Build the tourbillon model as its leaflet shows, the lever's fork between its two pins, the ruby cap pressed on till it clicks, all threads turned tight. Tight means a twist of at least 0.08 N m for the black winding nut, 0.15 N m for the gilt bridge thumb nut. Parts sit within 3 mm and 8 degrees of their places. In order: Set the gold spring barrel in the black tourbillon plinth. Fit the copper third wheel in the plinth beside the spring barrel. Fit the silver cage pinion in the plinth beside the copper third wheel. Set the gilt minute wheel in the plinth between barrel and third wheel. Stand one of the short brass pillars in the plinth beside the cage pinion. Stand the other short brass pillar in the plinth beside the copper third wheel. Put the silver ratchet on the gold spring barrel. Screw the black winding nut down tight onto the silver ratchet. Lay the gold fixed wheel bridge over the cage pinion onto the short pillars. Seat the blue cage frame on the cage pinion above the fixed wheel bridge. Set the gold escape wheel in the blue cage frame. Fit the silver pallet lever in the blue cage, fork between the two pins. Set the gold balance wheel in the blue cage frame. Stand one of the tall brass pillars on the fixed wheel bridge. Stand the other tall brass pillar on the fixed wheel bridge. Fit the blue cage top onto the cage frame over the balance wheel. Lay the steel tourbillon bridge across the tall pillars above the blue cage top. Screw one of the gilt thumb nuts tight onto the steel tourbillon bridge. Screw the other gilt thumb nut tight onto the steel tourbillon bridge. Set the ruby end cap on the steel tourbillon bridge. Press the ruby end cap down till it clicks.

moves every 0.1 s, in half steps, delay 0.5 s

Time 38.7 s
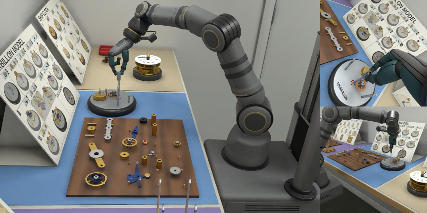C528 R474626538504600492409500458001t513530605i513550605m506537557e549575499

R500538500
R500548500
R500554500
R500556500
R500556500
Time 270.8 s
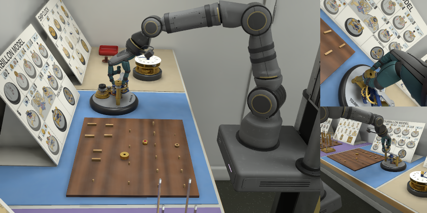C528 R475629527500600500400500499011t511523604i513554606m506538553e578569523

hold
hold
R522500505t502511498i502488497
R543500508t501504499i501496499
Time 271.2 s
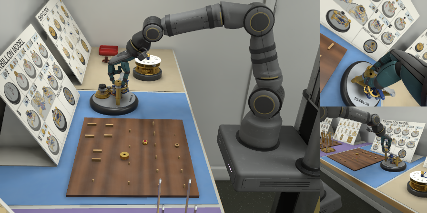C528 R475629527500600500403500524011t513523604i512554606m506538553e578569520

R553500511t500499500i500500499
R553500511t498495500i500497499
R542500497t499494501i501493499
R532500485t499495500i501494499
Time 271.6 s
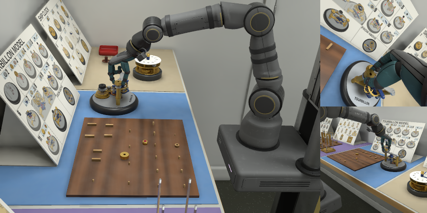C528 R475629527500600500403500525011t513523604i512555606m506538553e579568520

R520500474t500493500i501501499m500500501
R510500471t500490500i501510499m500499505
R498500470t500493500i500509500
R487500469m500500505
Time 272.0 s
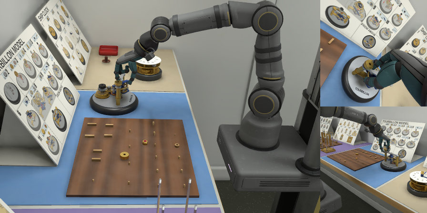C528 R482629529499600500403499526015t513522604i512561606m506538553e585567518

R476500472t500499500i501507500m500500505
R469502482i501507500
R468502497i501508500m500499503
R471502512
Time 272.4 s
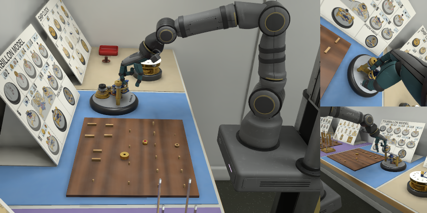C528 R485629525500600500403500526023t512513604i512562605m506537556e588566516

R478502525i499506500
R487500534
R501500538
R511500539i498500500
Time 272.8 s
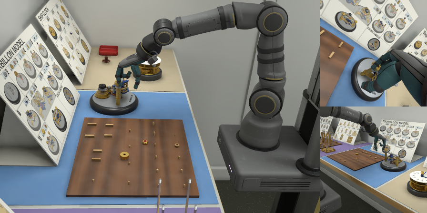C528 R483629521500600500403500525025t512512604i513563605m506537561e586567517

R520500531i498497501
R527500518i498494501
R529500506i499491501
R527500491i500490500
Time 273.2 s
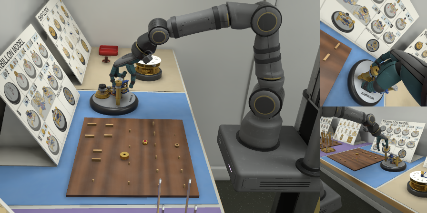C528 R479629524500600500403500525029t512512604i514571605m506536562e582567518

R520500479i501490500
R512500468i502491499
R499500463
R486500461i502497499
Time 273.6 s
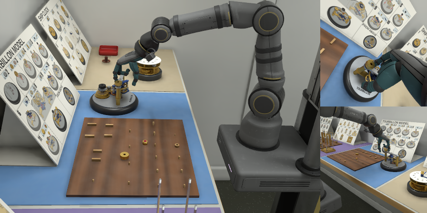C528 R482629529500600500403500525030t512512604i511573606m506536562e585567518

R476500472
R471500483i501503501
R471500499i500504501
R474500511i500505501
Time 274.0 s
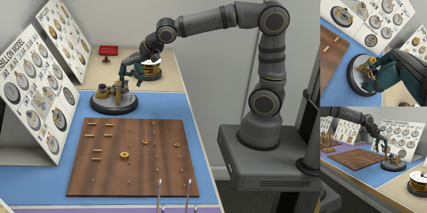C528 R485629526500600500403500526024t512512604i512562605m506536562e588566517

R481500524i499505500
R489502535i499507500
R500502540i498507500
R511500544500502500500i498508500
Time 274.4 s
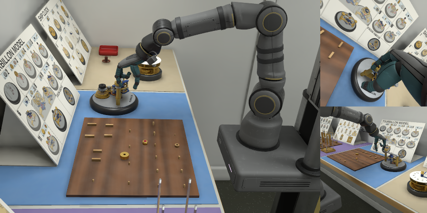C528 R482629521500600500403500525024t512513604i514561605m506536562e584567517

R522500540i497503500
R528500524i497496500
R531500505i497493500
R529500492i499491500
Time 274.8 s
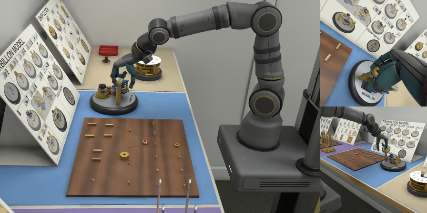C528 R479629523500600500403500524026t512513604i515567605m506536562e582567518

R520500479i500492500
R509500469i501492500
R499500463i501493500
R487500460i501496500
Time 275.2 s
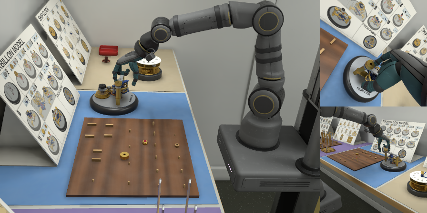C528 R482629529500600500403500525030t512512604i511573605m506536562e585567518

R477502470i501501500
R471502483i501503501
R471500499i501504501
R474500511i500504501
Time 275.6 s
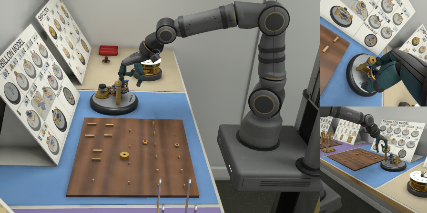C528 R485629526500600500403500526024t512512604i512562605m506536562e588566516

R481500524i500505500
R486500531
R493500530i499507500
Ri498508500
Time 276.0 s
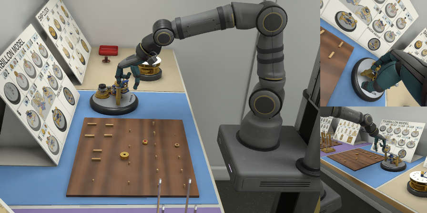C528 R482629521500600500403500525024t512513604i513562606m506536562e584567517

Ri496506500
R503500513
Ri497497499
Ri498495499
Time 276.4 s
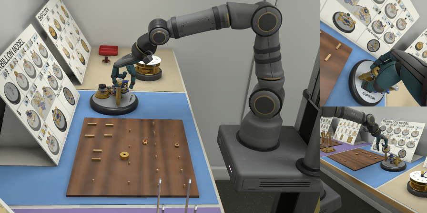C528 R479629523500600500403500524025t512513604i516564606m506536562e582567518

Ri499494499
Ri500493500
Ri500492500
R503498504i500491500
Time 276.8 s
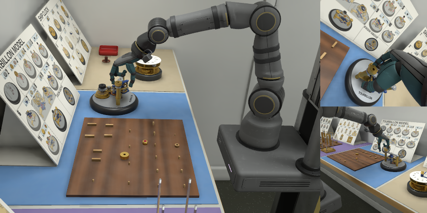C528 R479629526500600500403500525029t512513604i513572606m506536562e582568519

R508498511i501490500
R516498517i501489500
R524498519i501489500
R531498514i501487499
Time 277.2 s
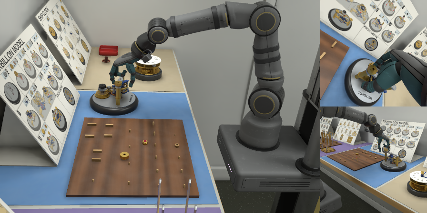C528 R479630526500600500403500525029t512512604i512571605m506536562e582568519

R531500500
R529500488i502488499
R520500474
R510500467
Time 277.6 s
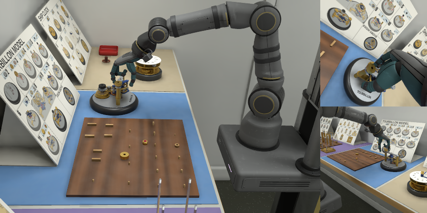C528 R480629528500600500403500525029t512512604i511570605m506536562e583567519

R497500467i500503500
R487500469i500507501
R478500477i500508501
R473500486
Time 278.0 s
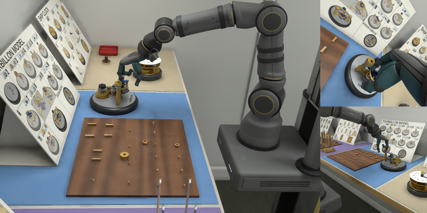C528 R484629528500600500403500526023t512512604i512559605m506536562e586567517

R471500499i499505500
R473500513i499505500
R480500526
R489500535i499506500
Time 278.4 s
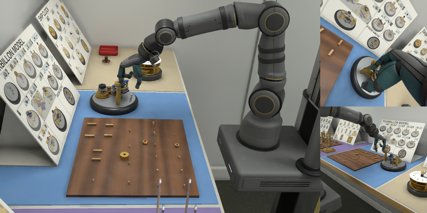C528 R484629522500600500403500525024t512513604i513562605m506536562e586567517

R501500541
R514500543i498504500
R523500534
R530500520i498495500
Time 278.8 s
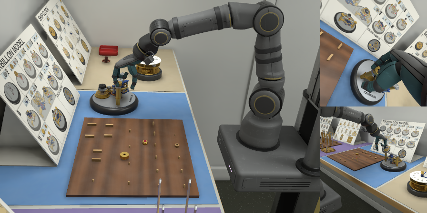C528 R480629522500600500403500525025t512513604i513563605m506536562e583567518

R530500502i499492500
R528500490i500491500
R519500476i501490500
R510500467i502490500
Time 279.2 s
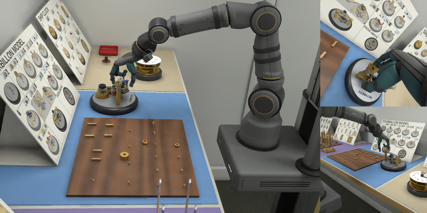C528 R480629527500600500403500525030t512513604i513574605m506536562e582567519

R498500461i502491500
R485502459i502495500
R477502475i501499500
R472500488i500503500
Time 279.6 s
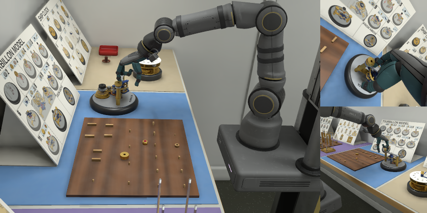C528 R485629528500600500403500526028t512512604i511569605m506536562e587566517

R471500499i500504500
R474500511i499505500
R481500524i499506500
R489500535
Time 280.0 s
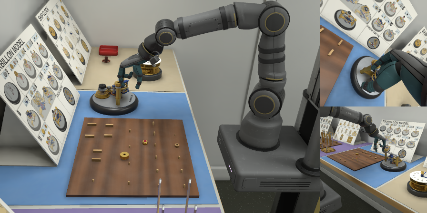C528 R484630523500600500403500526024t512512604i513561605m506536562e587566516

R501500541i499507500
R513500545i498506500
R524500537i498501500
R529500522i497495500
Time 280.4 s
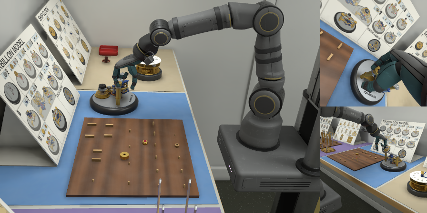C528 R480630522500600500403500525024t512513604i514562605m506536562e583567518

R529500504i498493500
R527500491i499491500
R520500479i501490500
R512500468i502489500
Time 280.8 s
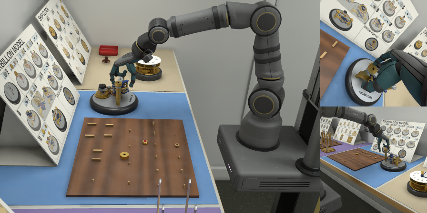C528 R480630527500600500403500525030t512513604i514574605m506536562e582567519

R500500460i502490500
R486500457i502493500
R477502470
R473502486i500502500
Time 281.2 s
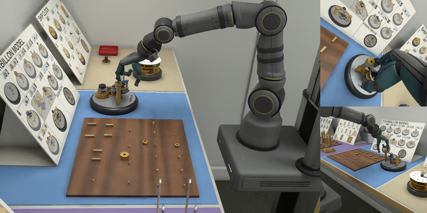C528 R484630528500600500403500526029t512512604i511571605m506536562e587567517

R471500499i500505500
R472500510
R477500524i500506501
R484500532i499505501
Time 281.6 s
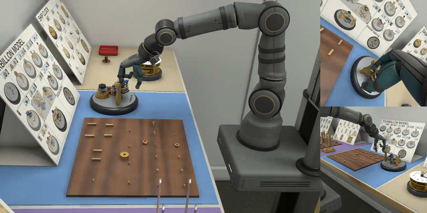C528 R484630522500600500403500526023t512512604i513560605m506536562e586567517

R491500531500500500500i498506500
Ri498506500
hold
Ri498499500
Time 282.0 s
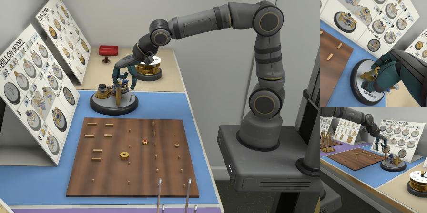C528 R479630522500600500403500525024t512513604i514562605m506536562e582567518

Ri499498500
Ri499497500
R498500504500496500500i500496500
R487500507500480500500i500495500
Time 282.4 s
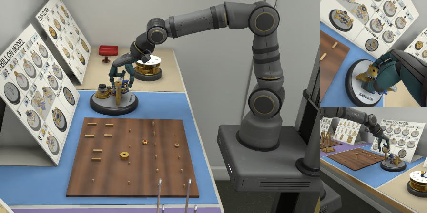C528 R478630526500600500403500525028t512513604i513570605m506536562e581568519

R478502509500460500500i500494500
R478502507500440500500
R484502505500424500500
R494500504499408502500i501501500
R496498503499398502500
